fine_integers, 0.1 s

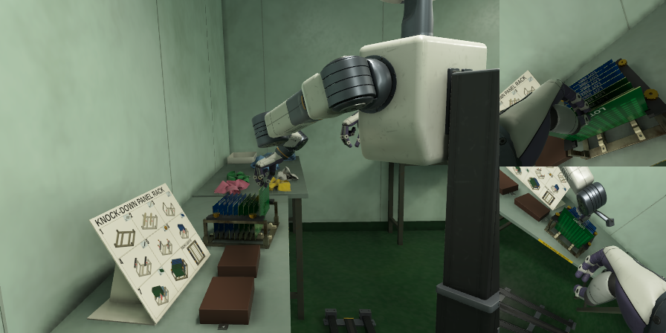R 480 -300 1174, 0 0 -100, 64 76 0, 11, tips 15 34 124, 23 60 125, 6 60 125, -10 40 66, -22 39 59. L 670 3 1032, 11 7 -99, -67 -73 -13, 0, tips 15 -41 124, 23 -52 126, 7 -54 124, -10 -43 56, -22 -42 51. Base. Camera -451 847 1336, 81 -56 -16, -58 -82 -5
47991,-29979,117432,-10771,-29501,-11,1137,1458,3356,12404,2319,5980,12517,600,6007,12520,-977,4038,6577,-2163,3868,5948,67047,257,103198,-28222,11047,-1122,0,1485,-4147,12377,2336,-5196,12555,681,-5363,12444,-1002,-4323,5569,-2197,-4205,5079,0,0,0

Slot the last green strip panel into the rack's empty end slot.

48002,-29976,117433,-10769,-29501,-14,1162,1456,3368,12404,2323,6014,12534,600,6090,12527,-980,4045,6539,-2142,3863,5952,67041,258,99676,-28213,11065,-1125,0,1768,-6158,11519,2070,-4170,12148,571,-4500,11994,-1014,-4351,5556,-2161,-4205,5073,5,0,0
